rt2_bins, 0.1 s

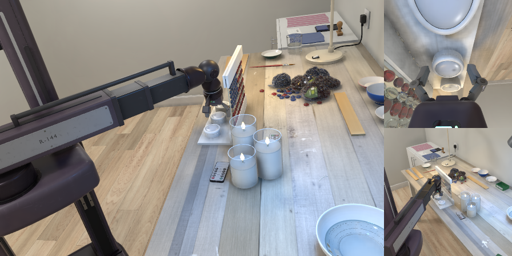R 59 699 29, -11 13 -99, -77 -64 0, 70. Camera 968 100 600, -77 41 -48, 54 82 -17

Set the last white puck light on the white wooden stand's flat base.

0 128 128 136 128 128 128 2
